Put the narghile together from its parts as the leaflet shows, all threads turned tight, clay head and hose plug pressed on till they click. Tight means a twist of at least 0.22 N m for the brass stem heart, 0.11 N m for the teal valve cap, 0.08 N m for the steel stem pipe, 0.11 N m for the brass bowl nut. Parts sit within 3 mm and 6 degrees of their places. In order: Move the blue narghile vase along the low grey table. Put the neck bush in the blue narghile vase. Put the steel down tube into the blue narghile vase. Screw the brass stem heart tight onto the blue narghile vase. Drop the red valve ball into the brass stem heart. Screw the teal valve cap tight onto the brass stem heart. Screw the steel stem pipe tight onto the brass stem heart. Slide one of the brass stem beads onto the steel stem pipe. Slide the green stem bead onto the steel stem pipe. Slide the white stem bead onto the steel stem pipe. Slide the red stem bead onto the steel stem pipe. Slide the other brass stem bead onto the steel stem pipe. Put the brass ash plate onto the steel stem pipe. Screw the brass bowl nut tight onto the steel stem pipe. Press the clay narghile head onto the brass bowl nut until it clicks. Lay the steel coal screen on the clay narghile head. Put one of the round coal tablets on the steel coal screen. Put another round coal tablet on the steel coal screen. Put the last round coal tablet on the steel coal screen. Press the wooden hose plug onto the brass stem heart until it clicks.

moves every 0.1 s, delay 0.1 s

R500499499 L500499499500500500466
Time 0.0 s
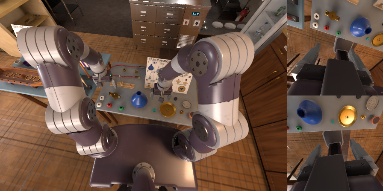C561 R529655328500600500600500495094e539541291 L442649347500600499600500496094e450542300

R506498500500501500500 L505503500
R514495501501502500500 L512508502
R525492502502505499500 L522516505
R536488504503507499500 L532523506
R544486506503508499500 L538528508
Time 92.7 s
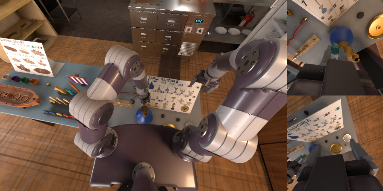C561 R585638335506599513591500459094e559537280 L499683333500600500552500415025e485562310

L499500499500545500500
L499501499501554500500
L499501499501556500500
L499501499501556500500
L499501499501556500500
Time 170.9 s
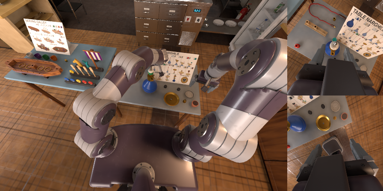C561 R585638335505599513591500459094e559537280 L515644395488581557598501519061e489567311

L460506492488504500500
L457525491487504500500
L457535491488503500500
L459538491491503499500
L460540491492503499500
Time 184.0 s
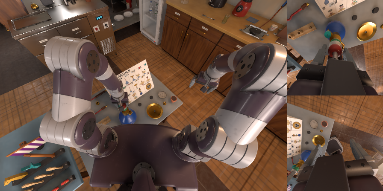C561 R585639336506599513591500459094e559539280 L466668321500600499599500510056e461546297

L500497499
L500488499
L500475499
L500461499
L498451500500500500493
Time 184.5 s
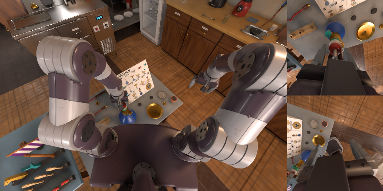C561 R585639336506599513591500459094e559539280 L466662321500600500599500510056e460542291

L488450504
L477456509500499500500
L464473517500498500500
L454494521499498501500
L452515522499498501500
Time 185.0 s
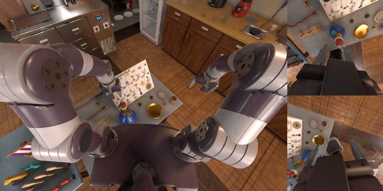C561 R585639336506599513591500459094e559539280 L457640326501600501599499512049e455534276

L455531520500498501500
L460541517500497501500
L463544514500497502500
L466545514501497502500
L467547513501497501500
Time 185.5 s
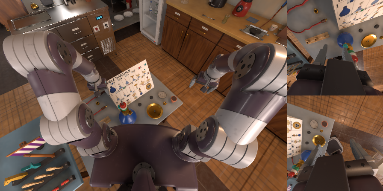C561 R585639336506599513591500459094e559539280 L433659337501600499599499516049e443547301

L468547512501498501500
L469548513501498502500
L469549513501497501500
L469548512
L469548512501498501500
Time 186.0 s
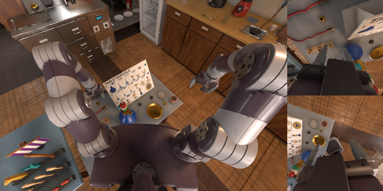C561 R585639336506599513591500459094e559539280 L417682344501600499598499520049e431564315

L469548512501498502500
L469548513502498502500
L470547513502497501500
Re500501501 L473542511e480545511
L477535509501498501500
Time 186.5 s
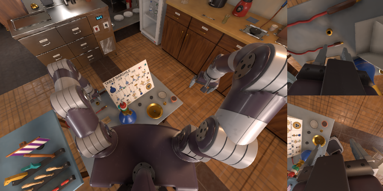C561 R585639335506599513591500459094e559539279 L401708351501600499597499524049e418590324

L484526505
L491515503
L496506501
hold
hold
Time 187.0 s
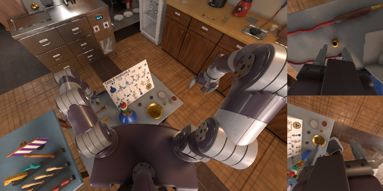C561 R585639335506599513591500459094e559539279 L393721354501600500597500526049e413603325

hold
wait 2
L501499500
hold
L501499500
hold
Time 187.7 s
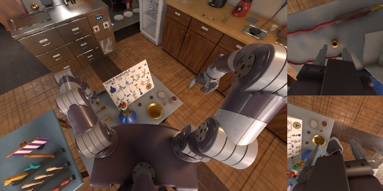C561 R585639335506599513591500459094e559539279 L393721354500600500597500526049e413603326

hold
L500507500
L499515500
L499520500
L500521500
L500519500
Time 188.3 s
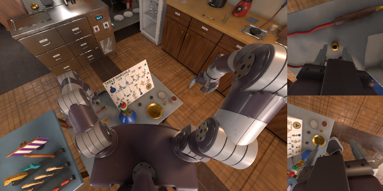C561 R585639335506599513591500459094e559539279 L393727355500600500597500526049e413609326

L500515499500500500460
L500508499501500500460
L501502499501500501460
L501500499500500501490
L501498499500500500490
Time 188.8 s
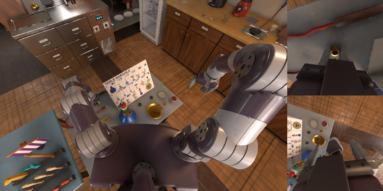C561 R585639335506599513591500459094e559539280 L393733355500600500597500526030e413616326

L501488499500500500490
L503474498
L512461495
L521454491500501499500
L528451489
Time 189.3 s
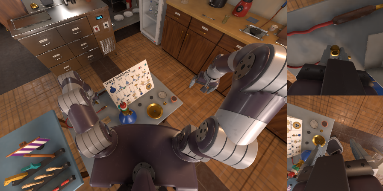C561 R586639335506599513591500459094e560539279 L395724354499600500597500526030e414605326

L532451487499502499500
L533452486
L535452487499502500500
L538454489
L541456492499502499500
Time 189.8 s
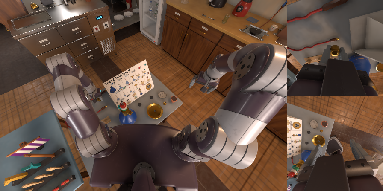C561 R585639335506599513591500459094e559539279 L412698348499600501597501523030e425577322

L545461496
L548467500499502499500
L552471506
L554476509499502498500
L555483513500502498500
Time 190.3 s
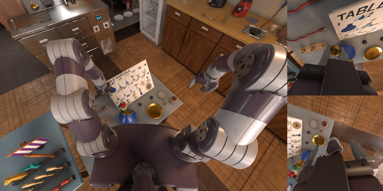C561 R585639336506599513591500459094e559539280 L436678348498600500598501520030e444559317

L555487516500502499500
L556491519500502499500
L557494520500502498500
L556497522500502498500
L554499523500502499500
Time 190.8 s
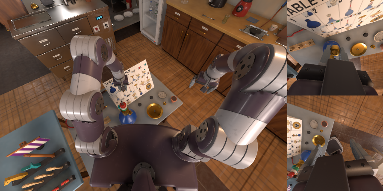C561 R585639335506599513591500459094e559539279 L466672357499600500599501516030e462558318

L555499522
L554499522501502499500
L549499520
L543499517
L531499512500501499500
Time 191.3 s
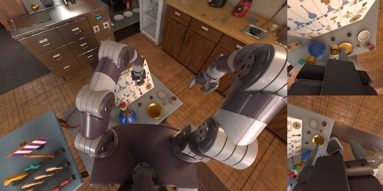C561 R585639335506599513591500459094e559539279 L494672369499600500599501513030e477567322

L519499508
L509499504
L503499500501500499500
hold
hold
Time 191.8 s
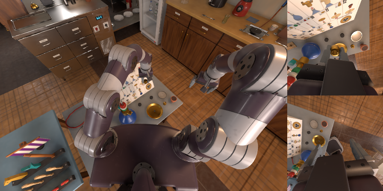C561 R585639335506599513591500459094e559539279 L504672374500600500599500512030e482571324

L499499499
hold
L498499499
hold
L498499499
hold
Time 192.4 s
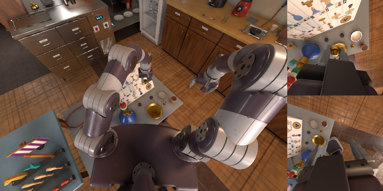C561 R585639335506599513591500459094e559539279 L503672374500600500599500512030e482571324

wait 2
R499498499e501497502 L500498499
R499493499e501492502 L500494499
R499488499e501488502 L499488499
R499483498e500483501 L499482499
R499477498e500478501 L499477499
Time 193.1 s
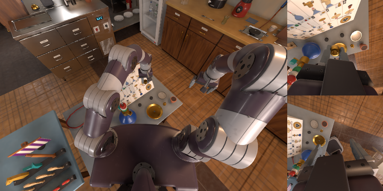C561 R585640335506599513591500459094e559540279 L503673374500600500599500512030e482572324

R499473499e501474501 L499473498e500476500
R499469499e500472500 L499469499e499472499
R499467499e499473498 L499466499e499471498
R499472499e499476499 L499471499e500475499
R499476499e500478501 L499476499e500479501
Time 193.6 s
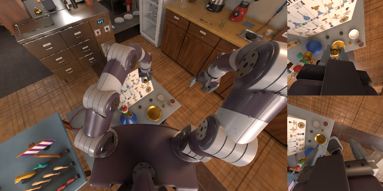C561 R585637335506599513591500459094e559538279 L503670374500600500599500512030e482569323

R499478499e501478502 L499479499e500480501
R499478499e500478501 L499478499e500479501
R499478499e500478501 L499477499e500478501
R499475498e500477500 L499475498e500477500
R499476498e500477501 L499476498e500478500
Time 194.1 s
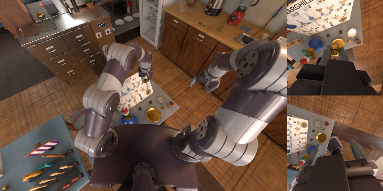C561 R585637335506599513591500459094e558536278 L503670374500600500599500512030e482568323

R499477499e501478501 L499477499e500479501
R499477499e500479501 L499477499e500479501
R499479499e500479501 L499479499e500480501
R499483499e502480504 L499483499e501483502
R499489499e502486504 L499490499e501489503
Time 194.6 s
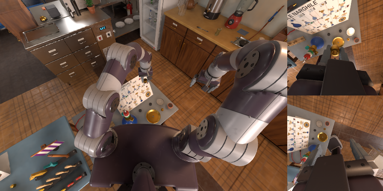C561 R585637335506599513591500459094e559538279 L503670374500600500599500512030e482569323

R499495499 L499495499
hold
hold
hold
hold
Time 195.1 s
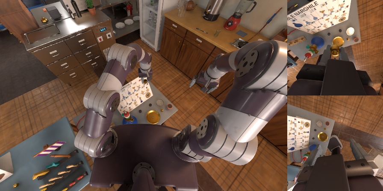C561 R585639335506599513591500459094e559538279 L503671373500600500599500512030e482570324

hold
B499498505
B496494515
B493489526
B491484537
B489480547
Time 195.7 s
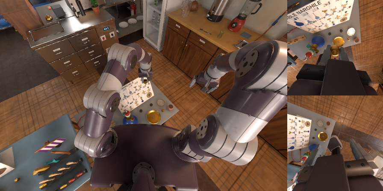C561 R585638335506599513591500459094e560538279 L503671373500600500599500512030e483570323

B487476555
B485473562
B484471568
B483469573
B483467578
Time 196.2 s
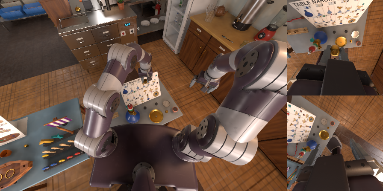C561 R585638335506599513591500459094e560538280 L503671374500600500599500512030e481570322

B482466579
B482466579
B483467577
B483468574
B484469569
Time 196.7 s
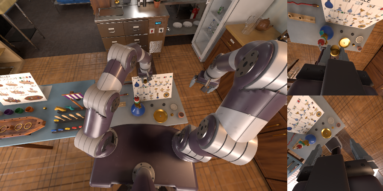C561 R585638336506599513591500459094e560538281 L503671374500600500599500512030e481570323

B485473562
B487477556
B489480549
B491483538
B493488527
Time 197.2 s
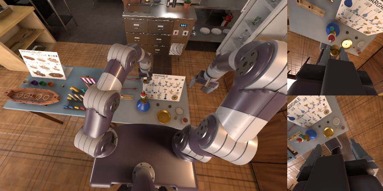C561 R585638336506599513591500459094e558538280 L503671374500600500599500512030e481570324

B496493517
L499499499
hold
hold
hold
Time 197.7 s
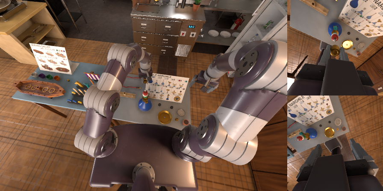C561 R585638336506599513591500459094e558538280 L503671374500600500599500512030e482570324

hold
L500500498
L499509497
L497519496
L496522496500499500500
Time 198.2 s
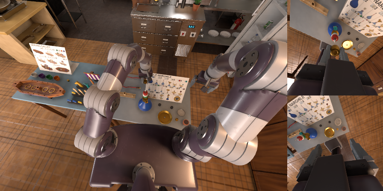C561 R585638335506599513591500459094e559538280 L503673373500600500599500512030e482571324

L497519497
L498510497
hold
hold
L499499499
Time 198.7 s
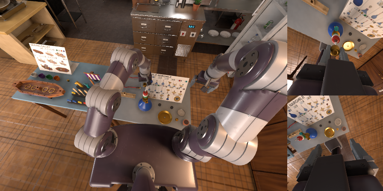C561 R585638335506599513591500459094e559538279 L502681372500600500599500513030e483576326

L499501499
L501509497
L503517495
L503522494499500499500
L502523495
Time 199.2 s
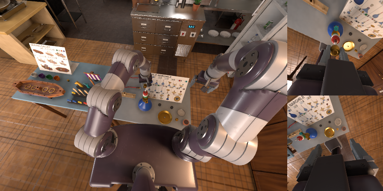C561 R585638335506599513591500459094e559538279 L503685371500600500599500513030e484578327

L501521497
L499517498
L499514498
L499510499
L499504499
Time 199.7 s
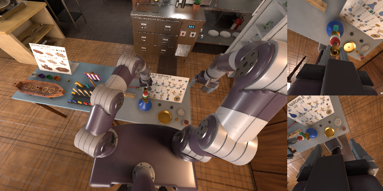C561 R585638335506599513591500459094e559538279 L504697370501600499599500513030e485587329

hold
hold
L499499499
L499500499
L499504499
L499508499
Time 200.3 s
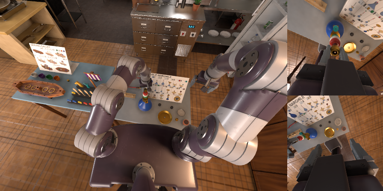C561 R585638335506599513591500459094e559538279 L504698370501600499599499513030e486588330

L499510499
L500509499
L500506499
L499503499500500500515
hold
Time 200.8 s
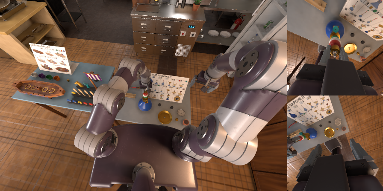C561 R585638335506599513591500459094e559538279 L504703370501600499599499513030e486592330

hold
hold
R498501499500500500460 L499498499
R497509502500500500460 L499489499
R496520506500499500471 L499477499
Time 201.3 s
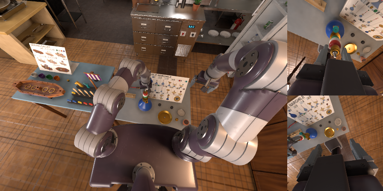C561 R585639335506599513591500459079e559538280 L504703370501600499599500513045e486592331

R495533510499499500500 L497463498
R494545513499499500500 L493455497
R493551515499499500500 L478458492501498501500
R491555515499498501500 L464463487502497501500
R490554513499498501500 L456468484502497501500
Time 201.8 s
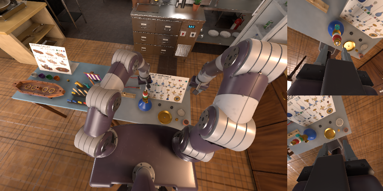C561 R583662343505599510592500461050e564552300 L498683368500600501599500515045e479571324

R489555512 L453469482501496501500
R489555509500499500500 L454471482501496501500
R488556507499498500500 L454471483502497502500
R487556504499498500500 L454471482502497502500
R486557502500498500500 L453471483502496502500
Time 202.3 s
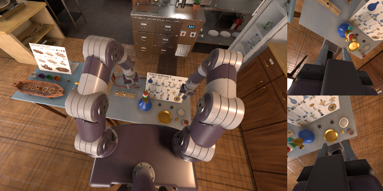C561 R578689349503600507593499463050e567570316 L476669360499600505598500521045e468556315

R485556498500499501500 L454471483501496502500
R484557496500499501500 L453471482501497501500
R484555493500498500500 L454471482502497501500
R482555490499498500500 L453470483502496502500
R481554488499498501500 L454471483502496502500
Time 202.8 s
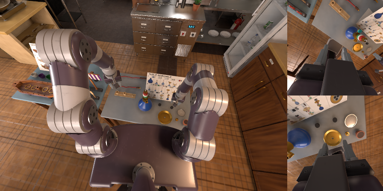C561 R570721349502600504594499466050e564597326 L452653351498600509596499527045e454543300

R481553486 L455472483502497502500
R481553484500499501500 L459474485501497501500
R481552483499499501500 L466478487501497501500
R482548484499498501500 L476485490
R484542486 L486491494500499501500
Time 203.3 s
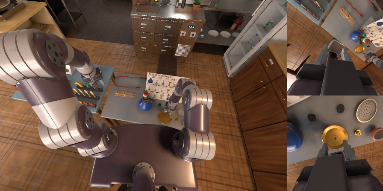C561 R560750342501600501595500468050e558625328 L430639343497599513594499533045e448536286

R488530489 L493495497
R492519492500499500500
R496508496
R499502498
hold
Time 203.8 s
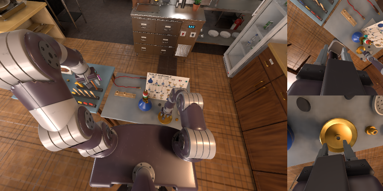C561 R555765337500600499596500470050e553640324 L426637342496599513594499534045e447536284

hold
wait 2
L501499498
R501500500
hold
R501499499 L501499499
